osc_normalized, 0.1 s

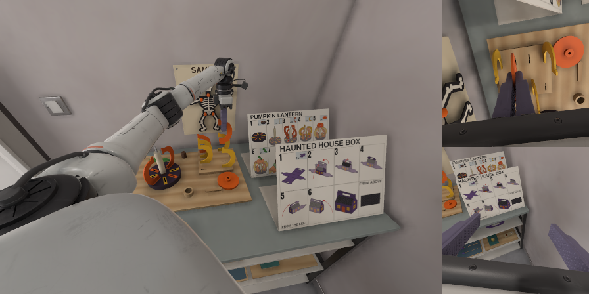R 311 -353 512, 69 46 -57, 48 -87 -12, 128. L 561 515 198, 0 0 -100, -56 -83 0, 4. Base. Head 47 36. Camera 129 64 536, 55 60 -58, 74 -68 0

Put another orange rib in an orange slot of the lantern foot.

[0.000, 0.000, 0.000, 0.000, 0.000, 0.000, -1.00, -0.036, -0.010, 0.129, -0.002, -0.002, -0.013, 1.00, 0.000, 0.000, 0.000, 0.000, 0.000]
